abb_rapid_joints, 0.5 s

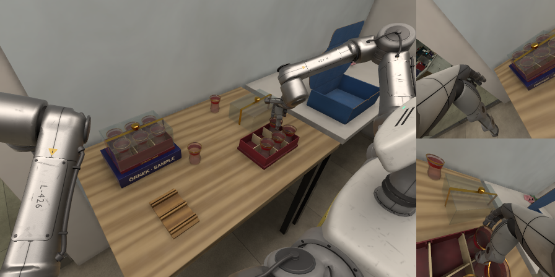R joints 119 78 -116 123 -105 81 -65, 514 -325 92, 0 0 -100, 65 -76 0, 67, tips 12 9 134, 26 92 135, 6 93 136, -11 44 71. L joints 61 85 -26 105 82 -88 35, 623 461 275, 0 0 -100, -100 0 0, 104, tips 9 10 133, 25 -112 135, 6 -113 135, -11 -113 131. Torso joints 596. Base. Camera 99 445 700, 56 -50 -66, -66 -75 2
T_ROB_R: MoveAbsJ [118.8,78.4,-115.7,122.9,-104.9,81.5,-65.1], vmax, fine, tool0;
T_ROB_R: g_MoveTo 67.5;
T_ROB_R: Set_thumb [11.8,9.1,134.0];
T_ROB_R: Set_index [25.7,92.5,135.2];
T_ROB_R: Set_middle [6.5,93.0,135.6];
T_ROB_R: Set_ring [-10.9,43.8,70.9];
T_ROB_L: MoveAbsJ [60.9,85.2,-26.4,105.5,82.3,-87.7,34.8], vmax, fine, tool0;
T_ROB_L: g_MoveTo 103.7;
T_ROB_L: Set_thumb [8.8,10.0,133.1];
T_ROB_L: Set_index [24.9,-112.5,134.8];
T_ROB_L: Set_middle [6.5,-112.6,135.3];
T_ROB_L: Set_ring [-11.3,-113.2,131.3];
Set_torso [596.2];
Set_base [0.0,0.0,0.0];

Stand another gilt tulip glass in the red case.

T_ROB_R: MoveAbsJ [125.0,74.5,-111.3,118.2,-96.4,85.4,-70.7], vmax, fine, tool0;
T_ROB_R: g_MoveTo 75.1;
T_ROB_R: Set_thumb [10.8,5.3,134.0];
T_ROB_R: Set_index [25.7,96.9,135.2];
T_ROB_R: Set_middle [6.5,96.5,135.7];
T_ROB_R: Set_ring [-11.0,43.9,71.2];
T_ROB_L: MoveAbsJ [60.8,85.1,-26.4,105.4,82.2,-87.6,34.7], vmax, fine, tool0;
Set_base [0.0,0.1,0.0];
